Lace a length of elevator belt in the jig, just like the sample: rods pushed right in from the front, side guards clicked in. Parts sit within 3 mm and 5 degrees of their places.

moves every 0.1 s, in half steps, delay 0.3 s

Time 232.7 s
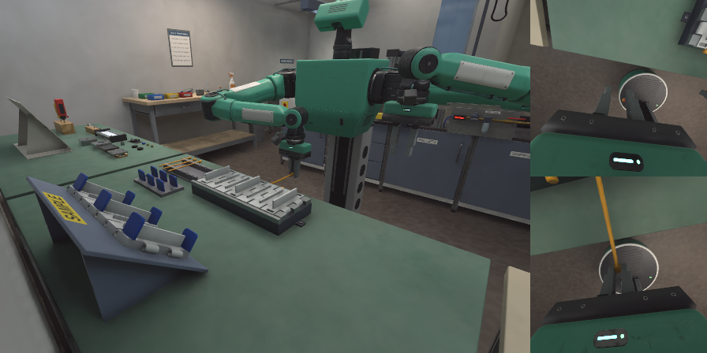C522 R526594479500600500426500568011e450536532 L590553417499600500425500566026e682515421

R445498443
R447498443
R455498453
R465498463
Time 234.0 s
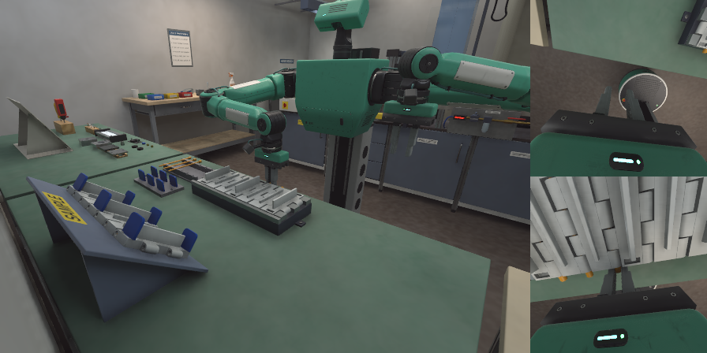C522 R506594458501600500426500567011e450533531 L590553417499600500425500566026e682515422

hold
R500498502
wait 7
R500498502500500500516
hold
hold
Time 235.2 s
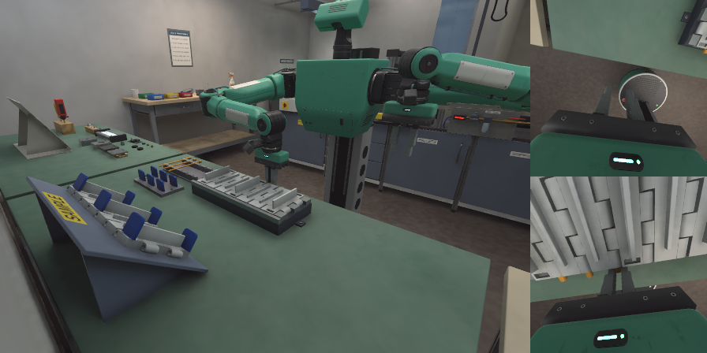C522 R506594458501600501426500567011e450533531 L590553417499600500425500566026e682515422

hold
R502496504
R504482508498500502500
R506464514
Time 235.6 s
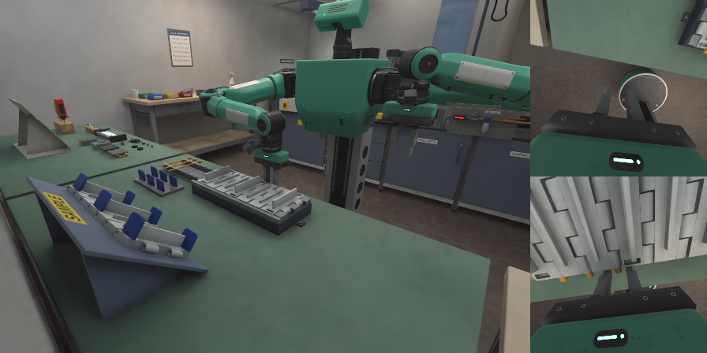C522 R506594457501600501426500567027e450533531 L590553417499600500425500566026e682515422

R497444534
R483434556500500498500
R451452573
R422482581
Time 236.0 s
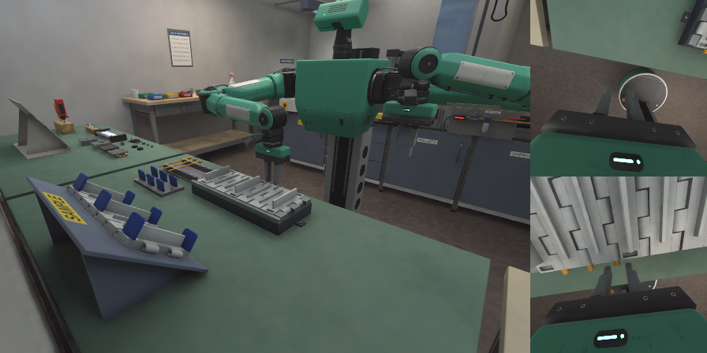C522 R507587461500600500426500567027e448529533 L590553417499600500425500566026e682515422

R406496584
R406502582
R406504582
R404504582
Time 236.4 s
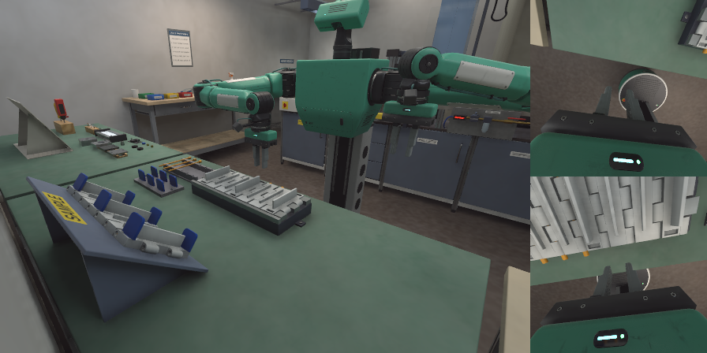C522 R492581477501600499426501567027e438526553 L590553417499600500425500566026e682515422

R404504582500502502500
R404504582
R406504580e498490610
R406504580e504484608
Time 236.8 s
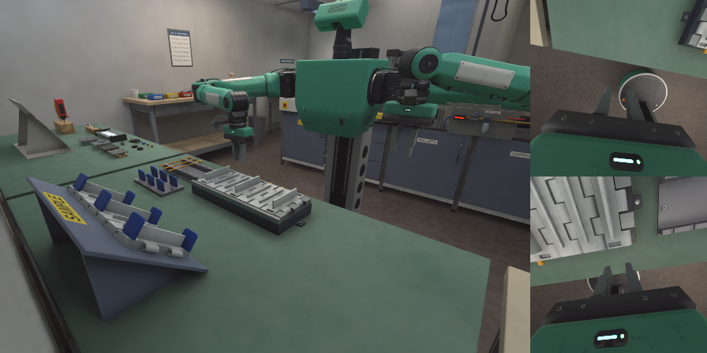C522 R471582495500600499426501568027e432526579 L590553417499600500425500566026e682515422

R408504580
R408504580
R409508578
R411514576
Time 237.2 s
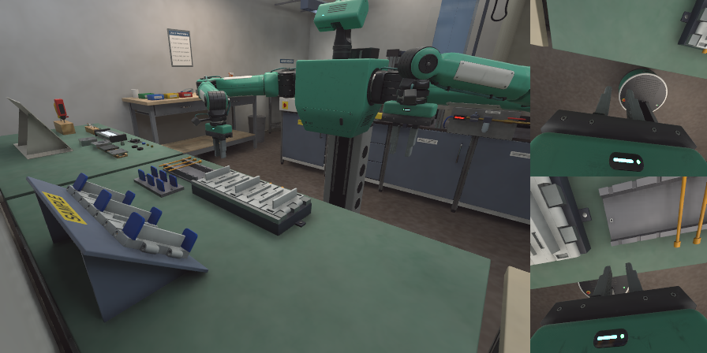C522 R451583513500600499426501568027e433523604 L590553417499600500425500566026e682515422

R435520557
R463522531
R486518514
R498510504
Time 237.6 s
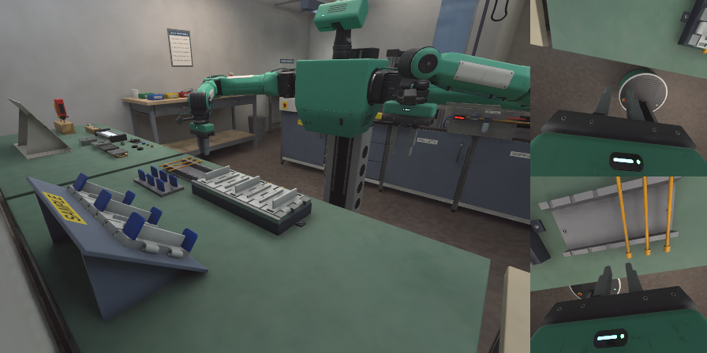C522 R433586528500600499426501568027e437523621 L590553417499600500425500566026e682515422

hold
R502500502
hold
hold
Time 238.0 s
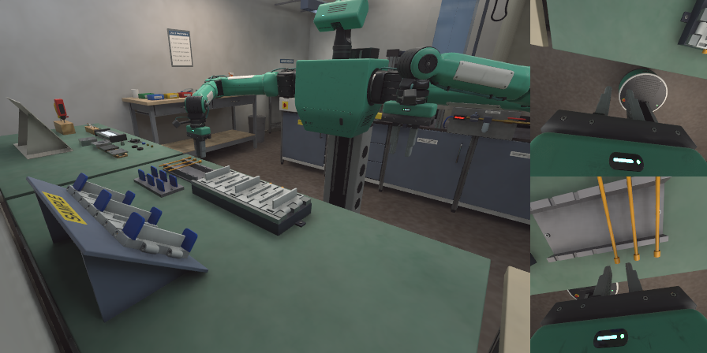C522 R431589530500600500426500568027e438524622 L590553417500600500425500566026e682515421

R500498500
hold
R502506500
R502520500
R502532500
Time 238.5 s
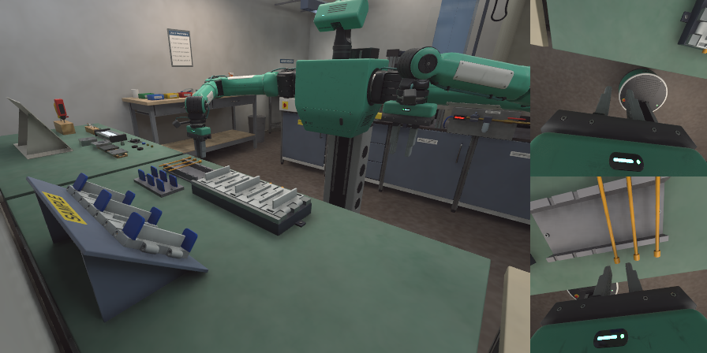C522 R431589530500600500426500568027e438524622 L590553417500600500425500566026e682515422

R502538500
R502530500
R502514500
hold
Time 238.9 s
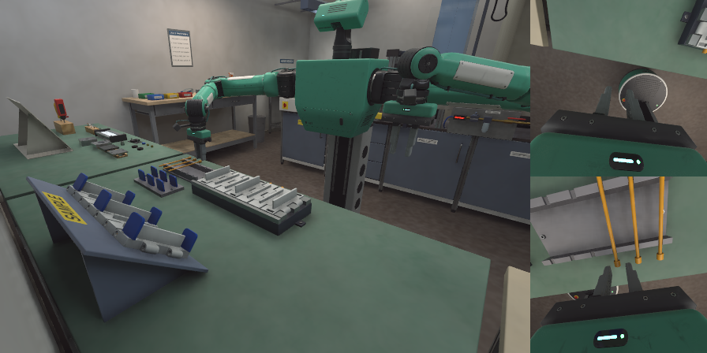C522 R431595529500600500426500568027e438526621 L590553417500600500425500566026e682515422

hold
R500498502500498500474
hold
hold
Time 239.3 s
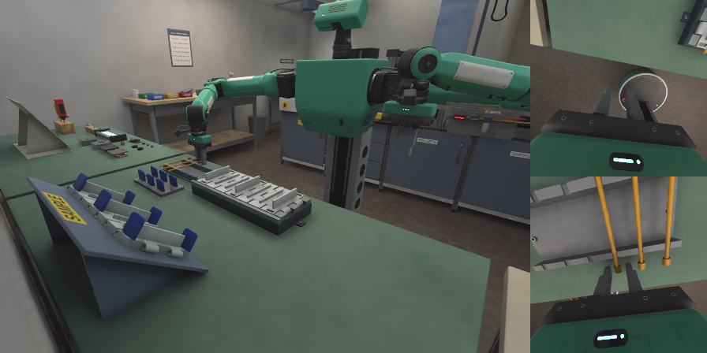C522 R431598529500600500426500568027e437526621 L590553417500600500425500566026e682515422

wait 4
R502498500
R504498500
R504498500
hold
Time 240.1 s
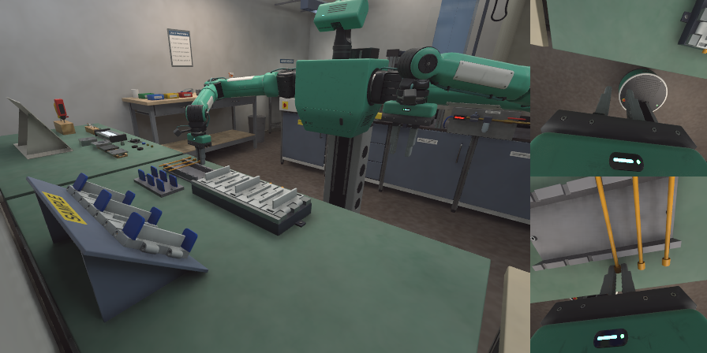C522 R431598529500600500426500567011e437526621 L590553417500600500425500566026e682515422

hold
R504480502
R514462504
R550462515
R587476528e508488522
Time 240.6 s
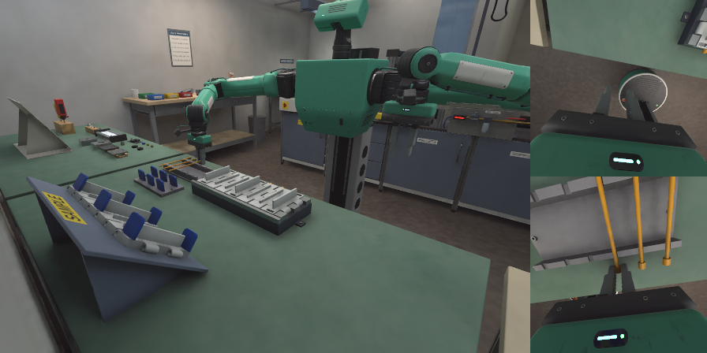C522 R431598529500600500426500567011e437526621 L590553417500600500425500566026e682515422

R609488536e510492522
R615496536e508500516
R619502528e500502498
R618502514e490508478
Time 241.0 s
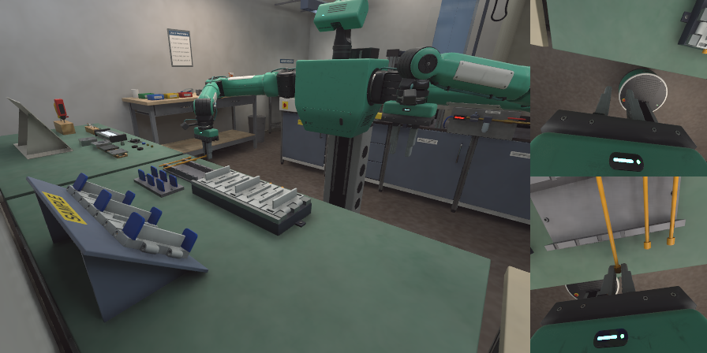C522 R444591533499600499426500567011e439524626 L590553417500600500425500566026e682515422

R616500490
R615502468
R609504448
R601504436500500500500
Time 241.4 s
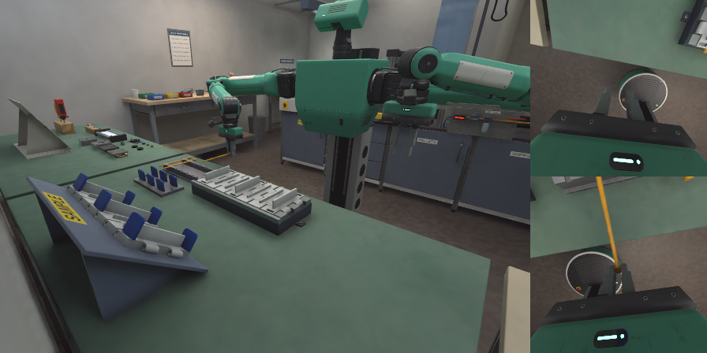C522 R470591537499600500426500567011e437525621 L590553417499600500425500566026e682516421

R595504428
R591504422
R588504420e519526344
R588504420e531520351
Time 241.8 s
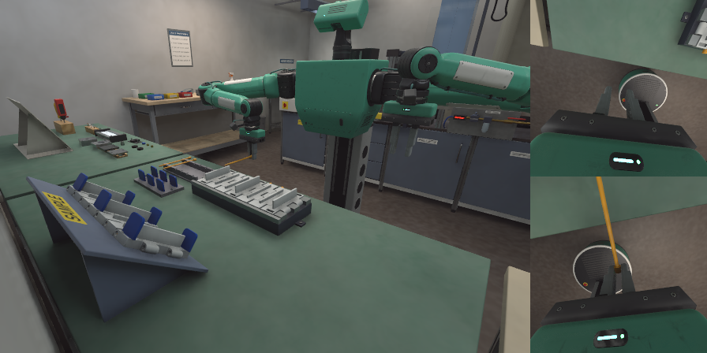C522 R493593524499600500426499567011e432533589 L590553417500600500425500566026e682516421

R585504422
R581504426
R559502443
R535500463
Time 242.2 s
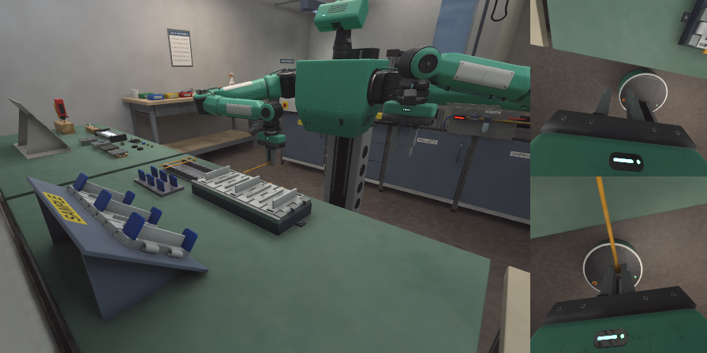C522 R512594506499600500426499567011e439539556 L590553417500600500425500566026e682515421

R514500484
hold
hold
hold
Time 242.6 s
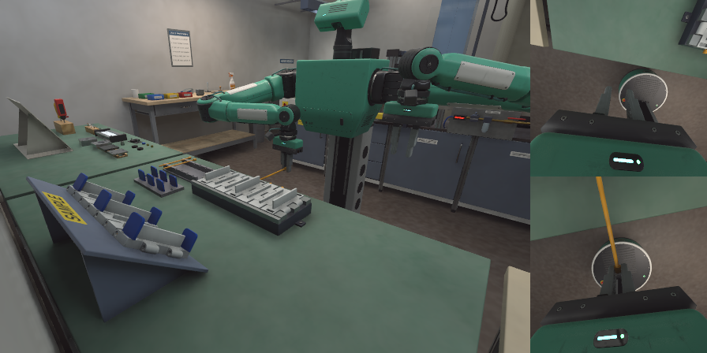C522 R523594494499600500426499567011e445541542 L590553417499600500425500566026e682515421

hold
hold
hold
hold
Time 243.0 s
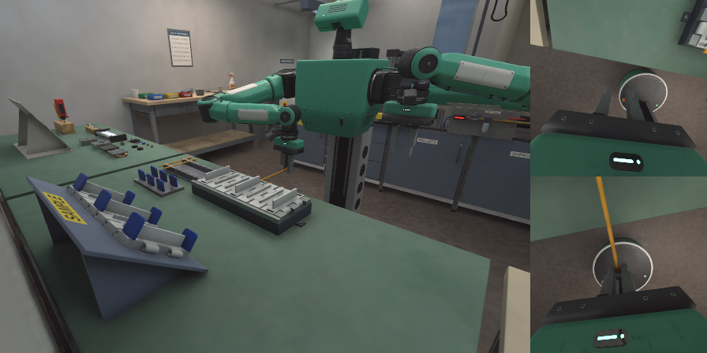C522 R523594494499600500426500567011e445541543 L590553417499600500425500566026e682515422

R498498504
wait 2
R500500502
R498500500
R494498494
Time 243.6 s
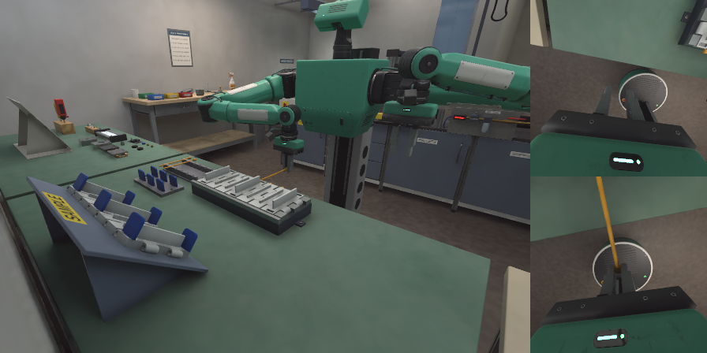C522 R523594495499600500426500567011e444541543 L590553417499600500425500566026e682515422

R486496488
R480498482
R478498478
R469498467
R459498457
